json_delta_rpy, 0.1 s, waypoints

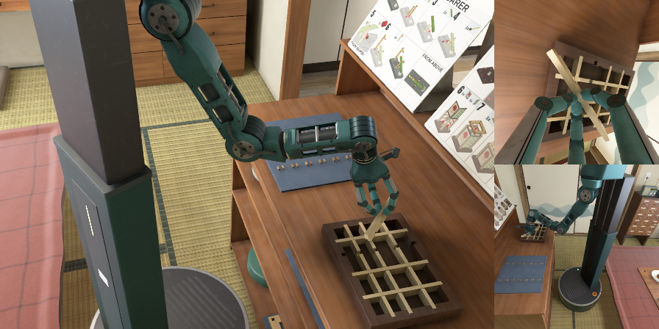R 406 -392 856, 3 -49 -87, -66 -66 35, 3, tips 0 -6 152, 14 8 152, -6 3 151. Base. Camera -449 -806 1724, 53 56 -64, 75 -66 4

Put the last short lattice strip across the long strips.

{"arm": {"position": {"x": -14.4, "y": -27.0, "z": -9.3}, "rotation": {"roll": 9.6, "pitch": -3.3, "yaw": -21.4}, "grip": 0.15, "thumb": {"thumb_x": 0.0, "thumb_y": 23.2, "thumb_z": -15.4}, "index": {"index_x": -29.4, "index_y": -16.9, "index_z": -21.9}, "middle": {"middle_x": 26.7, "middle_y": -15.2, "middle_z": -23.6}}}
